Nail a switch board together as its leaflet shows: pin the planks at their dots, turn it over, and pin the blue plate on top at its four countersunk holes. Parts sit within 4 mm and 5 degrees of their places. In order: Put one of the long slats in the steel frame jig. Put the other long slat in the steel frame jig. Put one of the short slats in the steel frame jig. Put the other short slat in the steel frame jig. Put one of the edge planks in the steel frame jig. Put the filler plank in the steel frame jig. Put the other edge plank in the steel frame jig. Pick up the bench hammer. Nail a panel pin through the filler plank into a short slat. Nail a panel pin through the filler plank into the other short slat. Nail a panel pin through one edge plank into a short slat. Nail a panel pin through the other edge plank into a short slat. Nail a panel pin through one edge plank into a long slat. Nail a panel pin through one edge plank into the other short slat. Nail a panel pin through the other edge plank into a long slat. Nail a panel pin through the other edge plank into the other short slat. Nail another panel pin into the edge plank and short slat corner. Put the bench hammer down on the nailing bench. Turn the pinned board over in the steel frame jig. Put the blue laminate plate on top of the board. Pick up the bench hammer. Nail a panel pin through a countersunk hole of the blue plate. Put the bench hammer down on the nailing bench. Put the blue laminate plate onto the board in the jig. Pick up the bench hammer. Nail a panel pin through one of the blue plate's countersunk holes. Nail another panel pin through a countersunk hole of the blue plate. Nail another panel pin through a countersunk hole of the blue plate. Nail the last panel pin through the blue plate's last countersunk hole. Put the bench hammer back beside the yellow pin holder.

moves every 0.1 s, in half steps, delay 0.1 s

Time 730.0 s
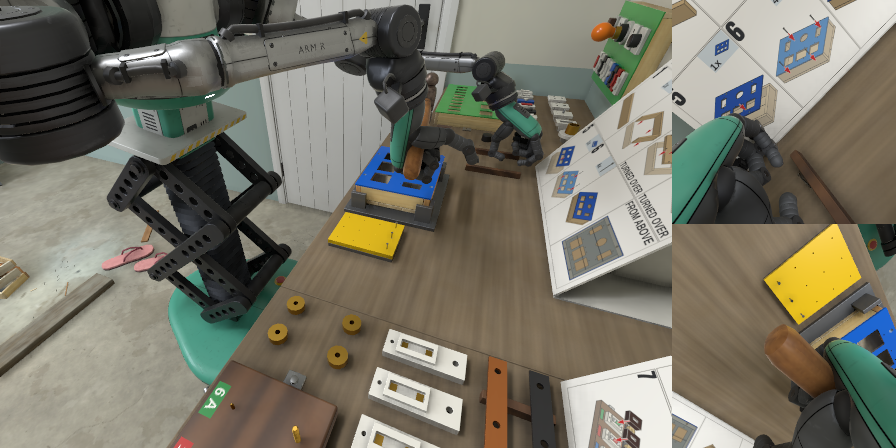C539 R541562357587549497454584527016t519510621i521542564m506540565r491534564l481531566e440518315 L598594419499600501418499558015t517474606i517432608m506456574r490459566l479461560e510544482

Rt501500500m499500497
Rt502500500m498500496r498501494
R498496499506500501500i500499498m499502495r498501493
Ri500500498r498501492 L498506499
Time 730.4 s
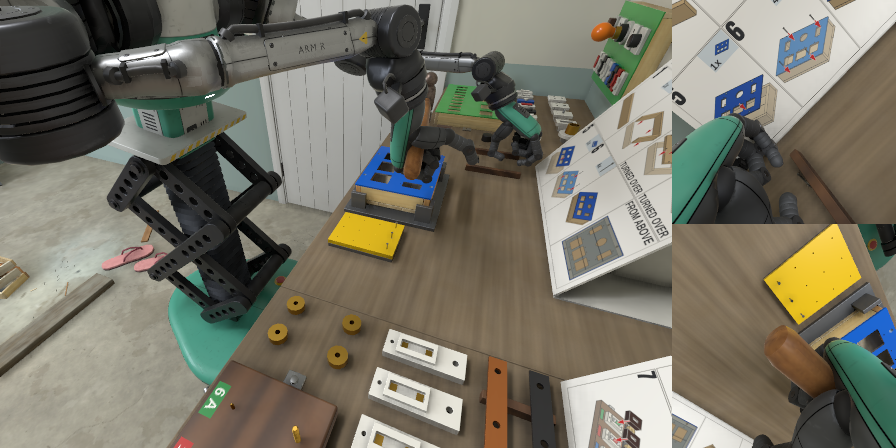C539 R541562357587549497454584527015t520510621i521542564m505539565r490534563l481531566e440518315 L598594419499600501418499558015t517474606i517432608m506456574r490459566l479461560e510544482

Rt500501500m501503496r499501492 L499518497499500497500
L499528497
L498528499
L500520500
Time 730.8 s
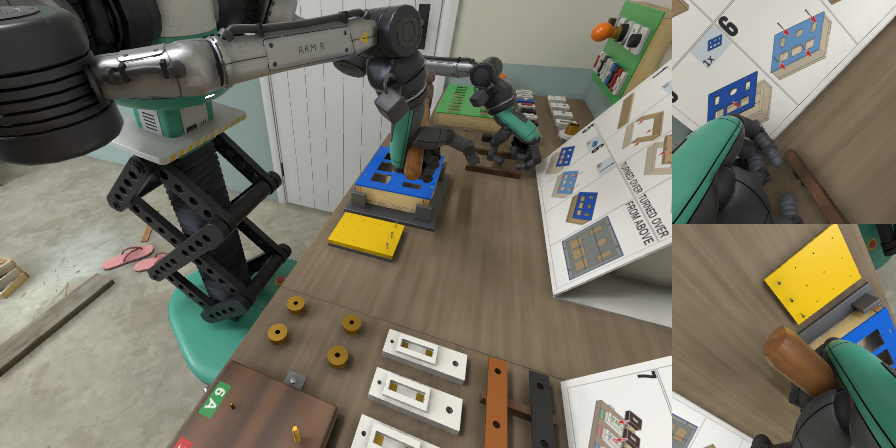C539 R541562357587549497454584528015t521510621i521541563m505539564r490533562l480530566e440518315 L598597418500600500418500558015t517474606i517432608m506456574r490459566l479461560e510545482

hold
L497500501
L494498504
L492498508
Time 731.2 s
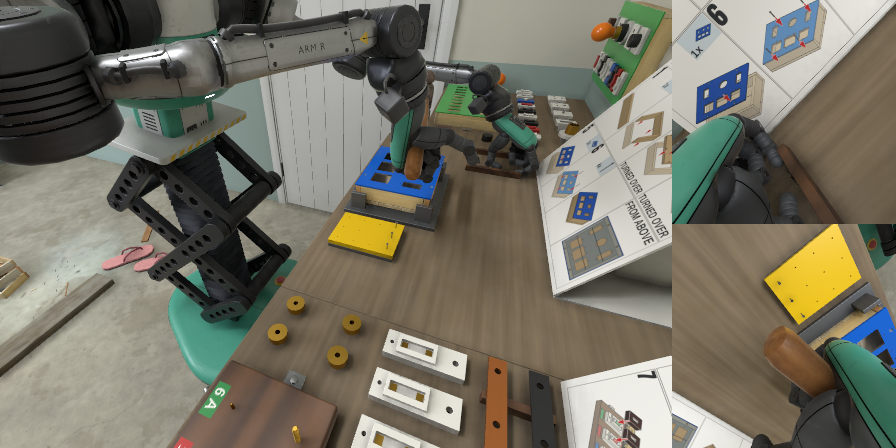C539 R541562357587549497454584528015t521510621i521541563m505539564r490533562l480530566e440518315 L598600418500600500419500558015t517474606i517432608m506456574r490459566l479461560e509546481

L492498509
L492498509
L492498508
L492498508
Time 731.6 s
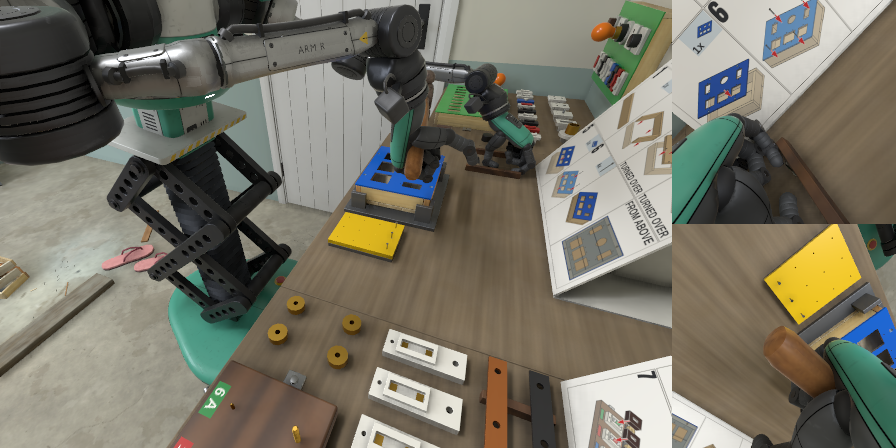C539 R541562357587549497454584528015t521510621i521541563m505539564r490533562l480530566e440518315 L596600420501600500419500558015t517474606i517432608m506456574r490459566l479461560e509547484

L492498509
L493498510
L493498510
L492498508
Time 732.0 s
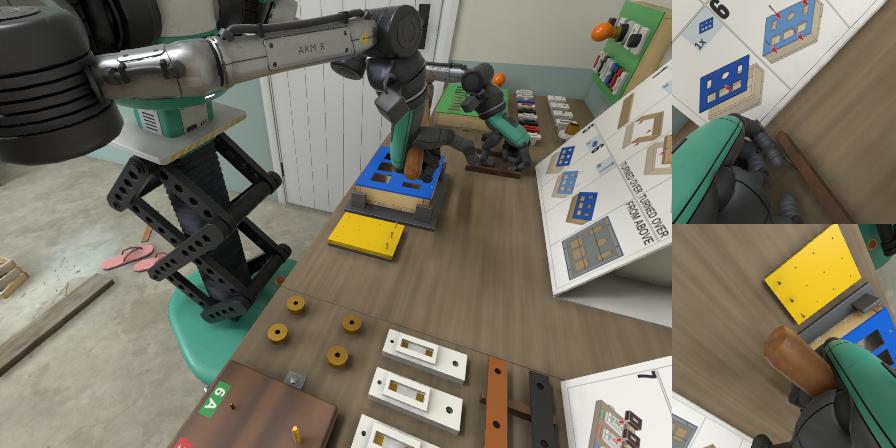C539 R541562357587549497454584528015t521510621i521541563m505539564r490533562l480530566e440518315 L595600421501600500418500558015t517474606i517432608m506456574r490459566l479461560e508547487

L492500508
L495498507
hold
L500494500
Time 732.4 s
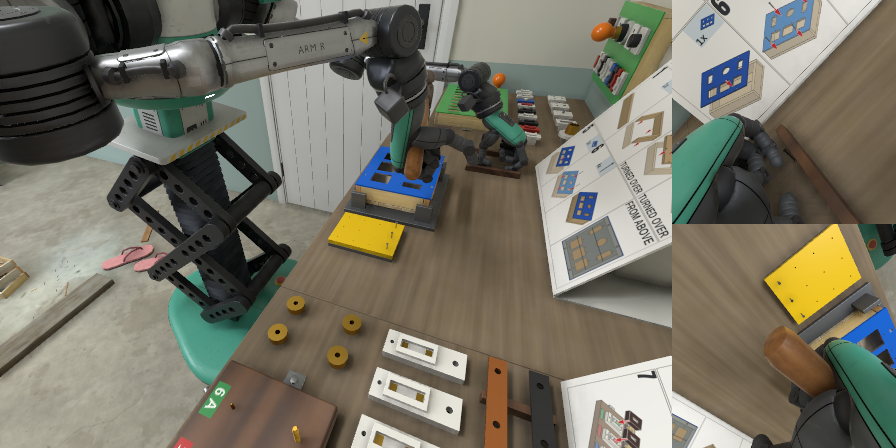C539 R541562357587549497454584528015t521510621i521541563m505539564r490533562l480530566e440518315 L594600423501600500418500558015t517474606i517432608m506456574r490459566l479461560e507548489

L502488496
L503482493
L507478490
L507478488
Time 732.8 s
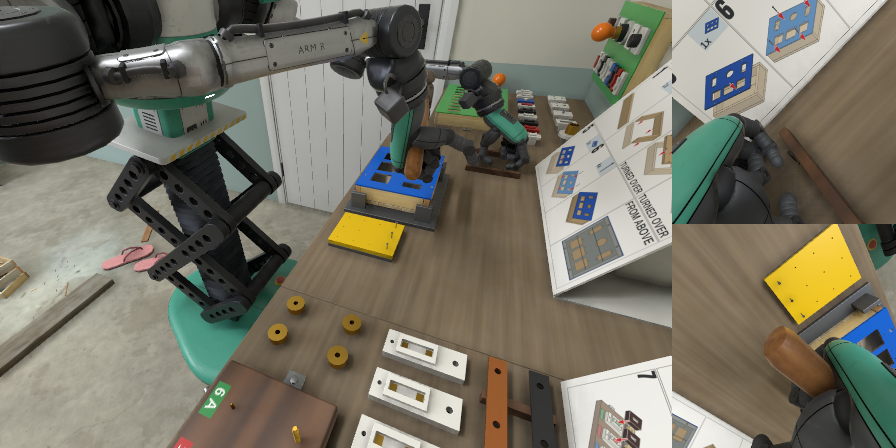C539 R541562357587549497454584528015t521510621i521541563m505539564r490533562l480530566e440518315 L594598422501600500418500558015t517474606i517432608m506456574r490459566l479461560e508547488

L507480490
L505486493
hold
hold
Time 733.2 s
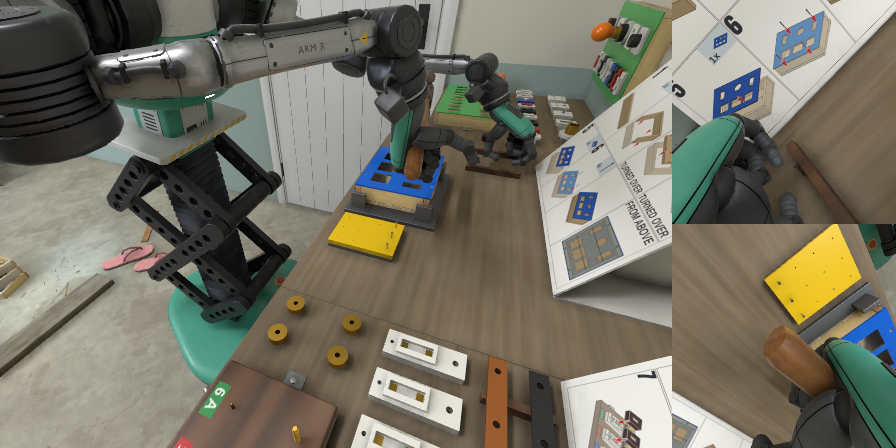C539 R541562357587549497454584528015t521510621i521541563m505539564r490533562l480530566e440518315 L596594420500600500418500558015t517474606i517432608m506456574r490459566l479461560e509545486

L498498499
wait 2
L501504494500496500500
L503510488502492501500
L503516488
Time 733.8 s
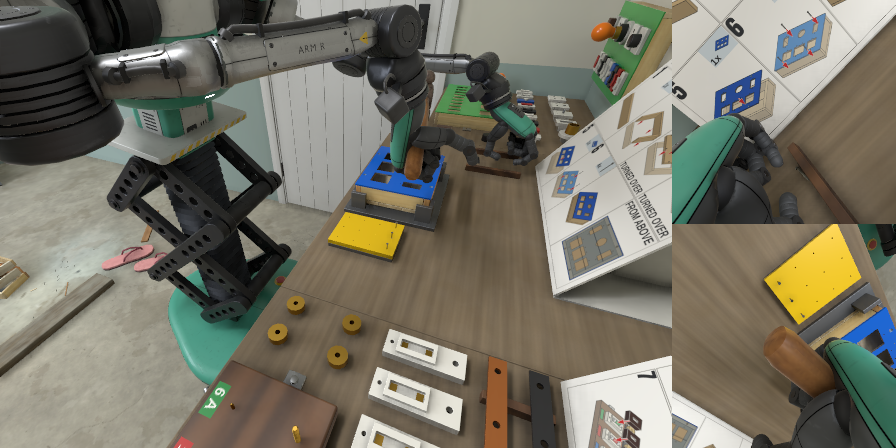C539 R541562357587549497454584528015t521510621i521541563m505539564r490533562l480530566e440518315 L596594420500600500418500557015t517474606i517432608m506456574r490459566l479461560e509545485

L502518495
L499520497
L497518501
L497510501
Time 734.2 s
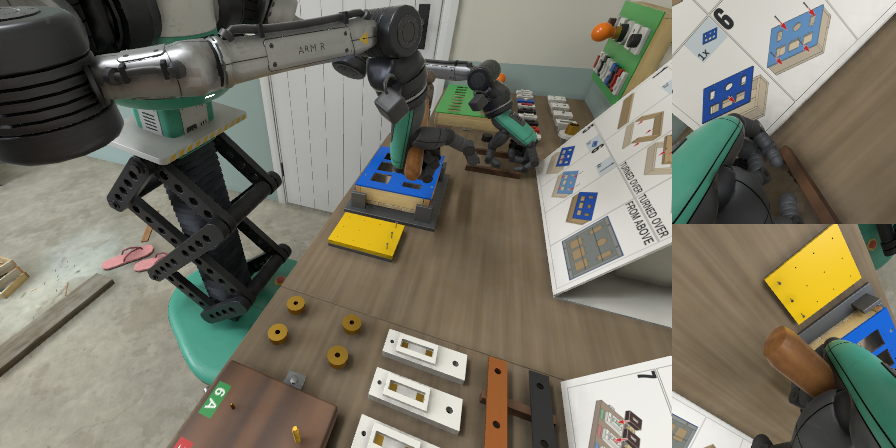C539 R541562357587549497454584528015t521510621i521541563m505539564r490533562l480530566e440518315 L597598418500600501416499555015t517474606i517432608m506456574r490459566l479461560e509546482

Li500499500
L496498500e501496507
L492498503e499496513
L489498504
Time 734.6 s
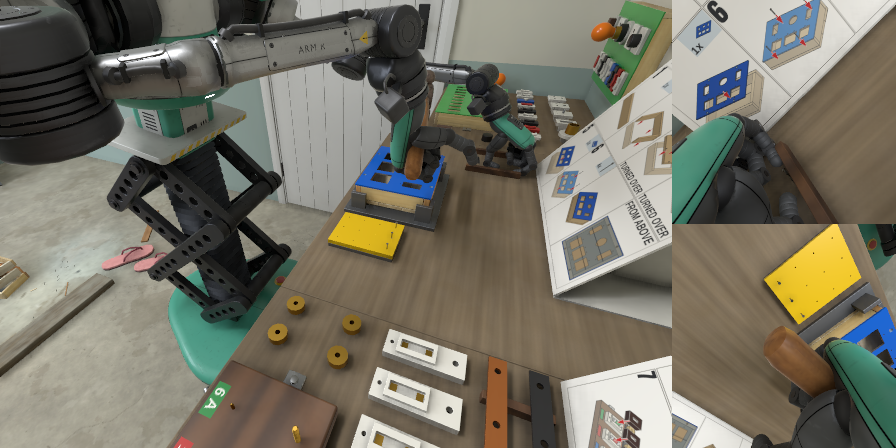C539 R541562357587549497454584528015t521510621i521541563m505539564r490533562l480530566e440518315 L596600418500600501416499555016t517474606i517431608m506456574r490459566l479461560e509546482

L489498504
L489498504i500501499
R497496501 L489498504i500502499
L489498504
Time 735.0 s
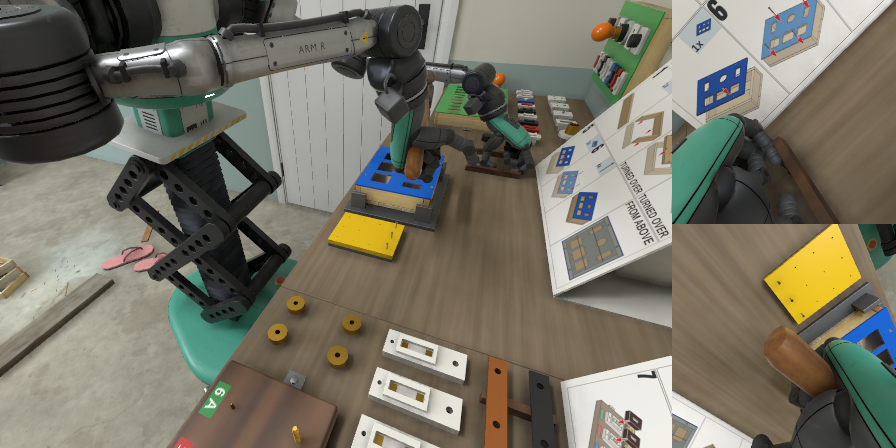C539 R541562357587549497454584528015t521510621i521541563m505539564r490533562l480530566e440518315 L595600419500600501416499555016t517474606i517430608m506456574r490459566l479461560e508546485

L491498505
L492498508i500501500
L492498508
L494498508
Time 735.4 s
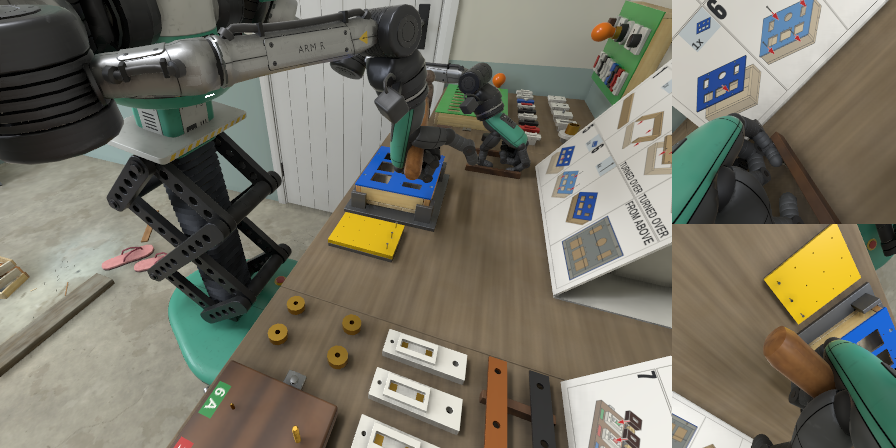C539 R541562357587549497454584528015t521510621i521541563m505539564r490533562l480530566e440518315 L593600420500600501416500555016t517475606i517432607m506456574r490459566l479461560e508547487

L494498508
L494498508
L494498508
L496498509
